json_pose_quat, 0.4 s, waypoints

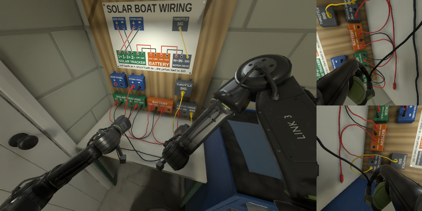R 396 -170 139, 21 -76 -62, 96 26 0, 3, tips 18 34 106, 19 59 108, 6 45 63, -10 43 57, -22 41 51. L 486 200 135, 54 60 -59, -71 70 7, 3, tips 17 -34 106, 18 -58 108, 6 -45 64, -10 -43 57, -22 -42 51. Base. Head -2 39. Camera 108 -2 585, 77 -3 -63, -3 -100 0
{"right": {"position": [0.396, -0.170, 0.139], "rotation": [0.347, 0.545, 0.715, -0.267], "gripper": 0.003, "thumb": [0.018, 0.034, 0.106], "index": [0.019, 0.059, 0.108], "middle": [0.006, 0.045, 0.063], "ring": [-0.010, 0.043, 0.057], "little": [-0.022, 0.041, 0.051]}, "left": {"position": [0.486, 0.200, 0.135], "rotation": [0.408, -0.328, 0.828, 0.202], "gripper": 0.003, "thumb": [0.017, -0.034, 0.106], "index": [0.018, -0.058, 0.108], "middle": [0.006, -0.045, 0.064], "ring": [-0.010, -0.043, 0.057], "little": [-0.022, -0.042, 0.051]}, "base": [0.000, 0.000, 0.000], "head": [-0.034, 0.682]}

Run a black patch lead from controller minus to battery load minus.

{"right": {"position": [0.430, -0.180, 0.146], "rotation": [0.380, 0.434, 0.789, -0.212], "gripper": 0.000, "thumb": [0.018, 0.043, 0.102], "index": [0.020, 0.050, 0.104], "ring": [-0.010, 0.043, 0.056], "little": [-0.021, 0.041, 0.051]}, "left": {"position": [0.516, 0.129, 0.134], "rotation": [0.430, -0.196, 0.866, 0.165], "gripper": 0.000, "thumb": [0.019, -0.042, 0.102], "index": [0.020, -0.050, 0.103], "middle": [0.006, -0.045, 0.063], "ring": [-0.010, -0.043, 0.056], "little": [-0.021, -0.041, 0.051]}, "head": [-0.032, 0.681]}
